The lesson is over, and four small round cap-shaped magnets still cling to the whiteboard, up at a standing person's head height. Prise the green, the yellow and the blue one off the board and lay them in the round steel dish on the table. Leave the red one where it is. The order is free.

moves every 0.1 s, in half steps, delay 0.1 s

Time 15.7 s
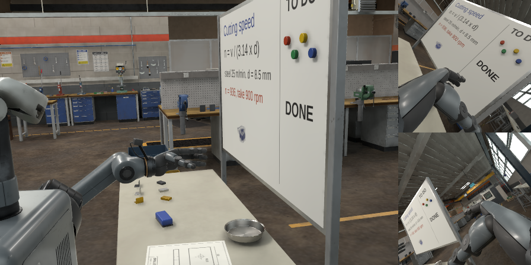C510 R523585373496512599590458508096t517487622i529606624m506607625r482607621e430603275 L496569520596507472471505404096t517513622i529394623m506393625r482393621e370615496

hold
E498491
E494470
E490448
E489441
E492455
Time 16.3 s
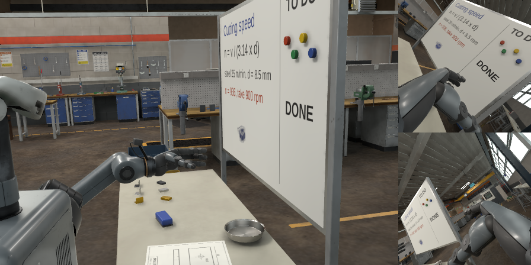C510 R523585373496512599590458508096t517487622i529606624m506607625r482607621e430603275 L496569520596507472471505404096t517513622i529394623m506393625r482393621e370615496

hold
L500500500
hold
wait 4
Lr500501500
Lr502518501
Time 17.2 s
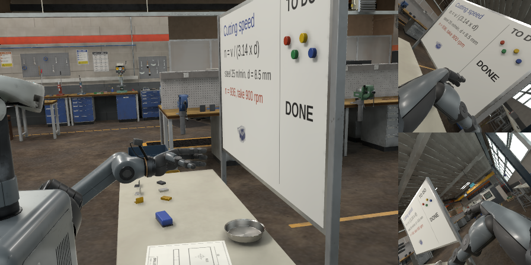C510 R523585373496512599590458508096t517487622i529606624m506607625r482607621e430603275 L496569520596507472471505404096t517513622i529394623m506393625r482393621e370615496

Lr504547491
Lr505562462
Lr503545447
hold
hold
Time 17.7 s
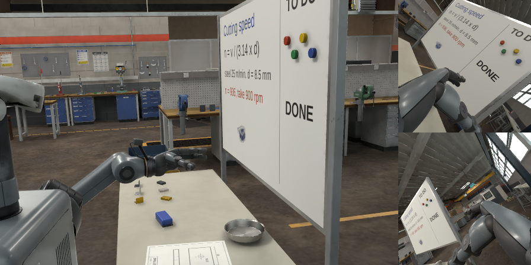C510 R523585373496512599590458508096t517487622i529606624m506607625r482607621e430603275 L496569520596507472471505404096t517513622i529394624m506393625r487460578e370615496

Lr500500494
hold
L501498499499500499500
L506494497490502496500
L508490494480506492500e513504507
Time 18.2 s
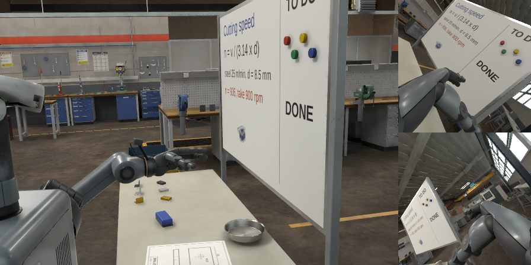C510 R523585373496512599590458508096t517487622i529606624m506607625r482607621e430603275 L496569519596506471471504404096t517513622i529394623m506393625r487460567e370616496

L514484492469512486500e517504511
L520476489458514483500e527508516
L525470489446518480500e535510518
L528464489435522477500e541512521
L530460487425526476500e548512523
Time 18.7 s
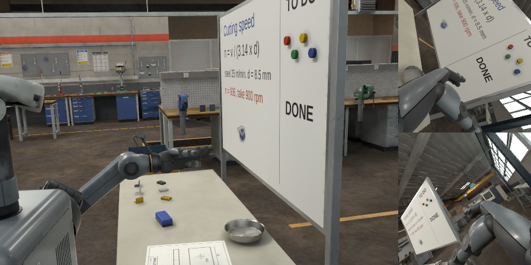C510 R523585373496512599590458508096t517487622i529606624m506607625r482607621e430603275 L501562517590479462458474413096t517513622i529394623m506393625r487460567e376618500

L533454487417530476500e555512524
L537450489409536477500e561508527
L540446491404540480500e568504528
L542442494395544483500e575502527
L547434499387550483500e585500525
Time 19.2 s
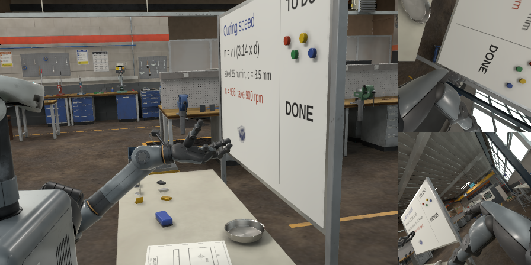C510 R523585373496512599590458508096t517487622i529606624m506607625r482607621e430603275 L510547514570433475428436473096t517513622i529394623m506393625r487460567e392620507

L552426504381556483500e598498524
L558420516383558482500e605494520
L561422527387556483500e605488511
L564426532391554485500e603482507
L566428530394554487500e600474504
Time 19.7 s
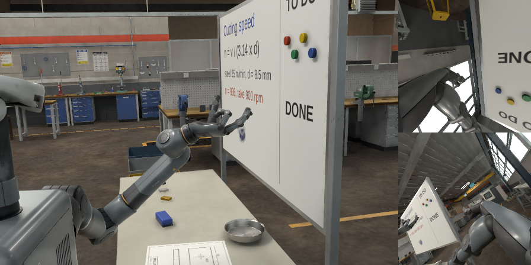C510 R523585373496512599590458508096t517487622i529606624m506607625r482607621e430603275 L525527521557423528433475569096t517513622i529394623m506393625r487460567e418618513

L571432528398556492500e596466500
L572436524404556494500e591458497
L572440521408554496500e583454496
L569442518414552499500
L565444514418548500500
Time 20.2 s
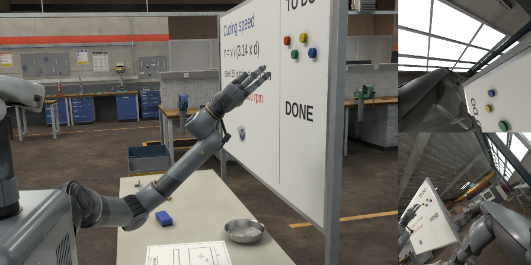C510 R523585373496512599590458508096t517487622i529606624m506607625r482607621e430603275 L546511528575458552475554580096t517513622i529394623m506393625r487460567e443608513

L559446511425546501500
L554452508432542500500
L544456507439536501500
L538460504445532501500
L531462506452528503500
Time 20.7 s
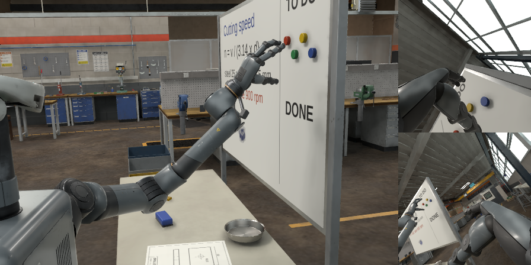C510 R523585373496512599590458508096t517487622i529606624m506607625r482607621e430603275 L561499531592488536499594535096t517513622i529394623m506393625r487460567e458593511

L524468504459522501500
L516474504467518501500
L514484503476514501500
L507488504483508500500
L504494501492504500500
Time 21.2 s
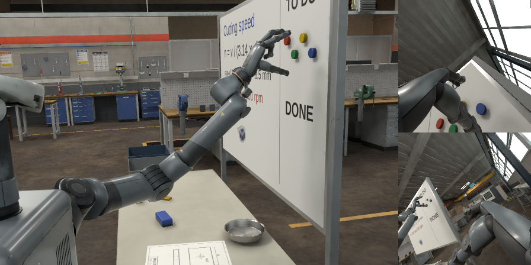C510 R523585373496512599590458508096t517487622i529606624m506607625r482607621e430603275 L567492531598498521501600503096t517513622i529394623m506393625r487460567e464584509

hold
hold
L506500503t500499500i500501500m500501500
L516500504t500494502i499506501m500507500
L528502506t500488502i499511501m500512500
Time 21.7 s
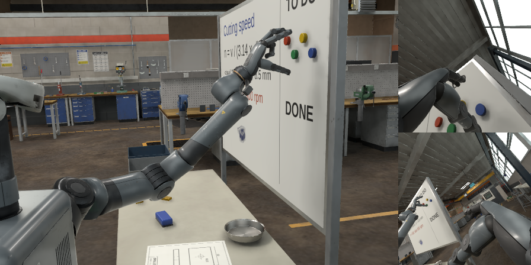C510 R523585373496512599590458508096t517487622i529606624m506607625r482607621e430603275 L568492532598498520502600500096t517513622i529395624m506394625r487460567e465583509

L540502508t500486502i499514501m500512500
L542502508t500489500i499512500m500512500
L540502508t500491499i499511500m500512500
L534500508t500492499i499511500m500512500
L527498507t500489500i500505500m500510500
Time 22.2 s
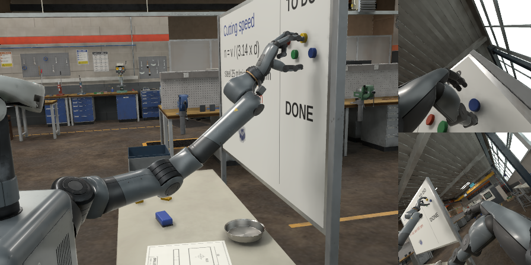C510 R523585373496512599590458508096t517487622i529606624m506607625r482607621e430603275 L578493534598499520501600500064t517494624i527414625m506413625r487460567e471578503

L517498503t500495500i500505500m500505500
L508498503t500496500i500503500m500503500
L504500501t500501500i500501500m500501500
Lt500494499i500503499m500504499r500500499
Lt500499500i500501500m500501500r500500501
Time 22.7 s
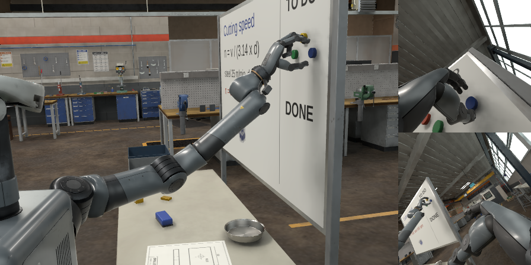C510 R523585373496512599590458508096t517487622i529606624m506607625r482607621e430603275 L582492535598498520501600500050t517487624i527421625m506421625r487460567e474574500

Lt500495500i500503500m500502500r500500499
L500500500t499500500i500499500m500499500r500500501
L503500500m500499500
L504502501t500501500i500499500
L506502500
L507502501
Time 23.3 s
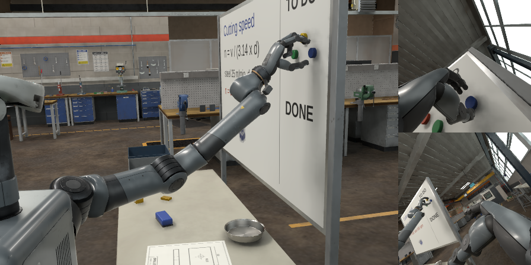C510 R523585373496512599590458508096t517487622i529606624m506607625r482607621e430603275 L583493535598499520501600500046t517484623i526422624m506422624r487460567e475574500

L507500501
L508500503
L510498501
L511498503
L510498501
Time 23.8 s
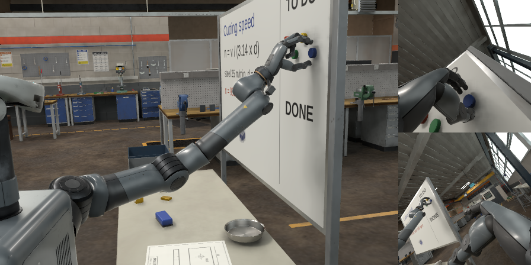C510 R523585373496512599590458508096t517487622i529606624m506607625r482607621e430603275 L585493535598499520501600500046t517485623i526422625m506422624r487460567e476572498

L510500501
L511502503
L511500503
L500502500
hold
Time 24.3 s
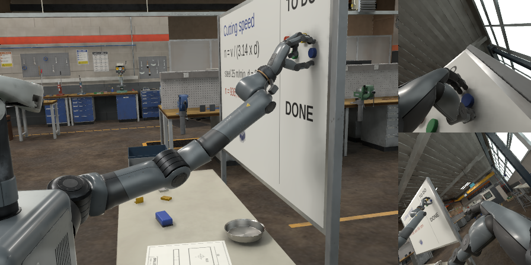C510 R522584373496512599590458508096t517487622i529606624m506607625r482607621e430603275 L587492536598499520501600500048t517486623i526422625m506422624r487460567e478569496

L501502501
hold
hold
hold
Lt500496500i500504500m500504500
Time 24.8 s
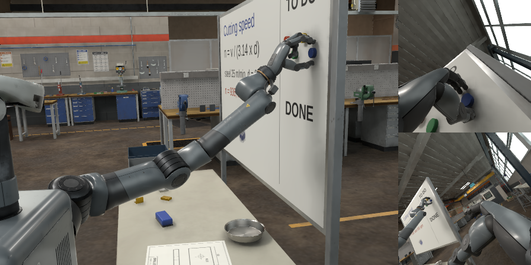C510 R523585373496512599590458508096t517487622i529606624m506607625r482607621e430603275 L587493536598499520501600500046t517485623i526422625m506422624r487460567e477570496

Lt500495500i500505500m500505500
Lt500495500
Lt500496500i500505500m500505500
Lt500496500i500505500m500505500
Lt500496500i500505500m500505500
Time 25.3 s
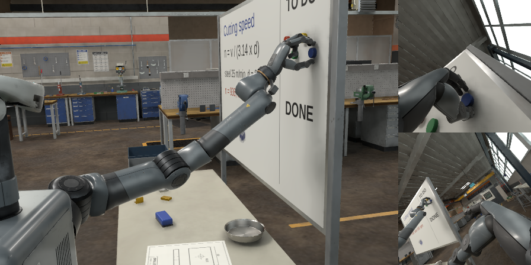C510 R523585373496512599590458508096t517487622i529606624m506607625r482607621e430603275 L587493536598499520501600500037t517480623i526427625m506427624r487460567e477570496

Lt500496500i500505500m500505500
Lt500496500i500505500m500505500
Lt500501500i500505500m500505500
Li500501500m500505500
Lt500497500i500501500m500501500
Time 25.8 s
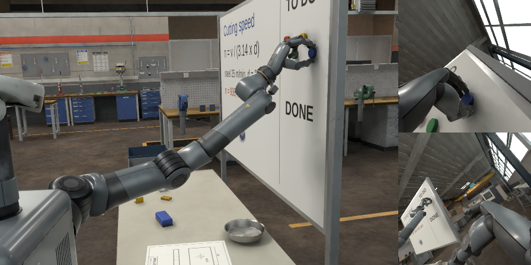C510 R523585373496512599590458508096t517487622i529606624m506607625r482607621e430603275 L587493536598499520501600500027t517479624i525434625m506435625r487460567e477570496

Lt501480495i499508497m500506497r500500498
Lt503468490i499514495m500511494r500500497
Lm500512494
Li499515496m500513495r500500497
Lr500500497
Lr500500497
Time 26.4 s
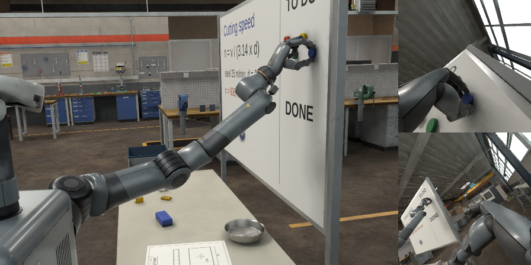C510 R523585373496512599590458508096t517487622i529606624m506607625r482607621e430603275 L587493536598499520501600500023t517475623i525435624m506436624r487460564e477570496

Lt503471490i499515495m500513494r500500497
Lt503470490i499516495m500514494r500500497
L500500500500498500500
L499500499500496503500t504470490r500499497
L497498497499494507500
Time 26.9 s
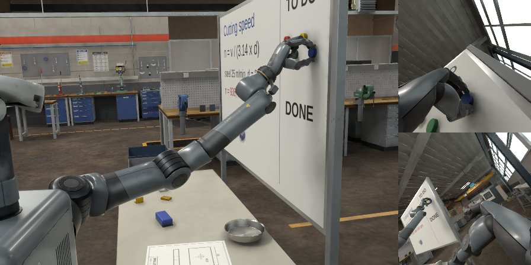C510 R523585373496512599590458508096t517487622i529606624m506607625r482607621e430603275 L587493536598499520501600500023t516475623i525435625m506436624r487460559e478570496

L494496497497490511500
L489496494496486516500i499516494r500499499
L476496493493486518500
L462502493493486518500
L455520497492486517500t505465487i499518494m500516493r500499500
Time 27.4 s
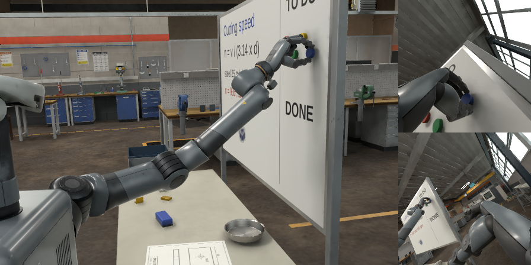C510 R523585373496512599590458508096t517487622i529606624m506607625r482607621e430603275 L584493535595511529490599496023t516475623i525436625m506436624r487458557e475571500

L453542504492488514500t506462484i498520492m500518491
L459566513493490513500t506461484
L465584521494492511500
L466594525493492510500
L467596527493492510500e446558525
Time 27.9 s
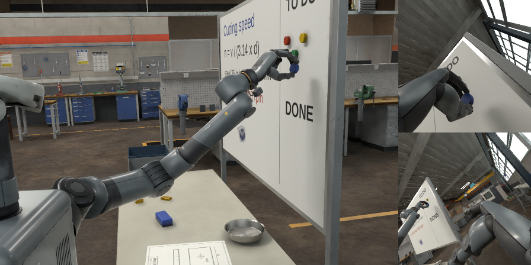C510 R523585373496512599590458508096t517487622i529606624m506607625r482607621e430603274 L572506537589525538478597488022t516475623i525436625m506437624r486457557e463582510

L466596525493492510500e445556521
L466594525493492510500e448554516
L467596527493492510500
L467596527493492510500
L467598527493492510500
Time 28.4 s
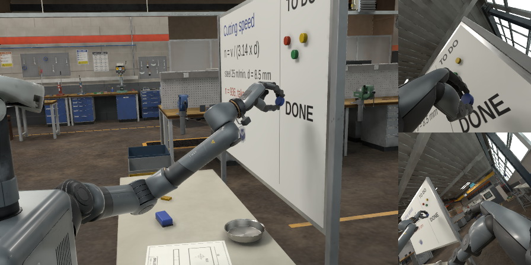C510 R523585373496512599590458508096t517487622i529606624m506607625r482607621e430603274 L562532544583535543471594480022t516475623i525436625m506437624r486457557e449598515

L467596527494490511500
L467596527494490511500
L466596525493492510500e450544493
L466596525493492510500e450542490
L466594525493492510500e455542486
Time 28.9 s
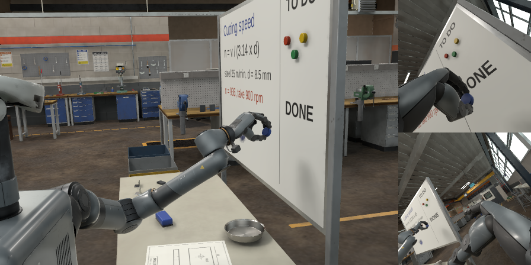C510 R523585373496512599590458508096t517487622i529606624m506607625r482607621e430603274 L553558551576545547465589472022t516475623i525436625m506437624r486457557e436612513

L469596525493492510500e459542482
L469594525496492510500e460538480
L469596525496490510500e462536479
L466596525493490510500e463536477
L466596525493492510500e465534476
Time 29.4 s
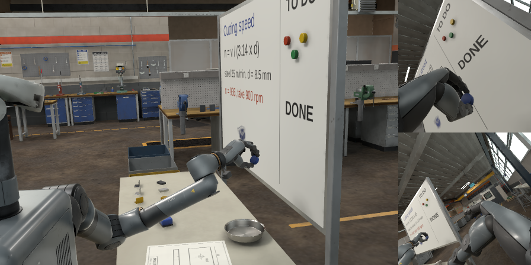C510 R523585373496512599590458508096t517487622i529606624m506607625r482607621e430603275 L543584558568553550459584465022t516475623i525436625m506437624r486457557e425623508

L469594525493492510500e469530475
L467594527493492510500
L467594527493492510500
L469594525493492510500
L469596525494490511500
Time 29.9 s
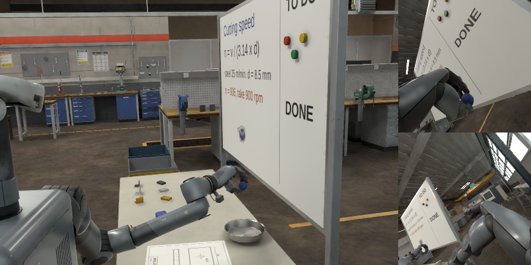C510 R523585373496512599590458508096t517487622i529606624m506607625r482607621e430603275 L534610565559563551455578456022t516475623i525436625m506437624r486457557e417631501

L467594524496490510500e482522473
L470586524494492508500e484516479
L479564518496496507500
L486540511497496503500
L493518504499498501500
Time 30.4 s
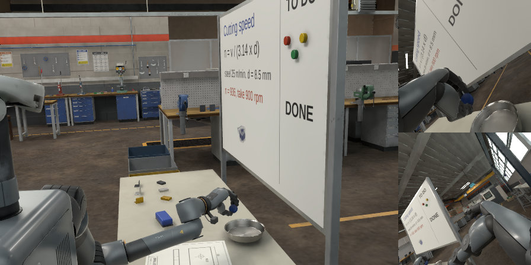C510 R523585373496512599590458508096t517487622i529606624m506607625r482607621e430603275 L525633571550570552452572449022t516475623i525436625m506437624r486457557e413636494

hold
hold
Lt507461484
L501500501499500501500
L503504506496500504500
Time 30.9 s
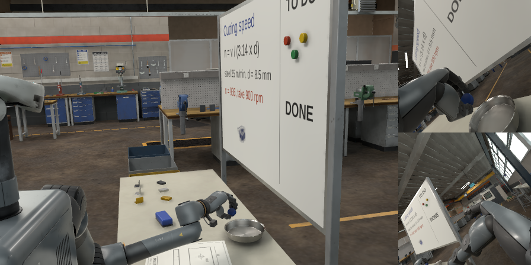C510 R523585373496512599590458508096t517487622i529606624m506607625r482607621e430603275 L524636572549570552452571449022t517475623i525436625m506437624r486457557e413637493

L507510513492500508500
L514518523486500514500
L520526531480500520500
L523530537477500523500
L524532538476500524500
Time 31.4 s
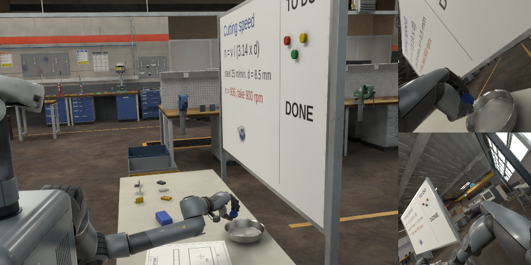C510 R523585373496512599590458508096t517487622i529606624m506607625r482607621e430603275 L527640576541580544446560442022t518475624i525435625m506437624r486457557e415630502

L524532538475500525500
L523532537476500524500
L518534533477500523500
L513536524479500521500
L508536514480500517500
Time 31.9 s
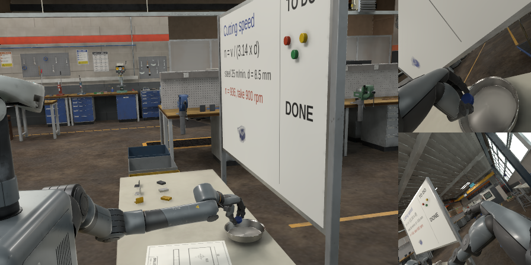C510 R523585373496512599590458508096t517487622i529606624m506607625r482607621e430603275 L532650585522594524435533431022t518475624i525435625m506437624r486457557e428616513

L506532506486500511500
L503522503492500508500
L500514500
L500506500499500501500
hold
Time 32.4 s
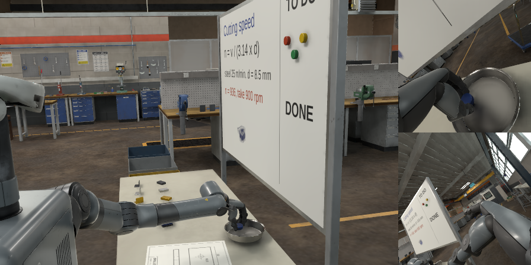C510 R523585373496512599590458508096t517487622i529606624m506607625r482607621e430603275 L533657587512598513433518428022t518475624i525435625m506437624r486457557e436612513

hold
hold
L499500499
L499502496t504461483m500517492
L499506493
L499510496
